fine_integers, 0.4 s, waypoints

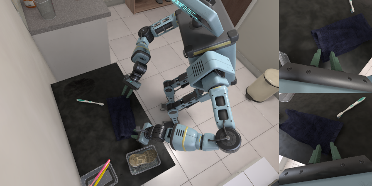R 505 175 781, 44 51 -73, 76 -65 1, 30. L 454 444 781, 56 -26 -78, -41 -91 1, 30. Camera 518 773 1796, -9 -51 -85, -100 5 7
50522,17471,78107,-24257,-11276,-9530,2990,45440,44431,78070,27748,-5960,9614,2984

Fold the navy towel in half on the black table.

50476,17499,76064,-24258,-11263,-9533,2990,45364,44366,75967,27734,-5956,9618,2984
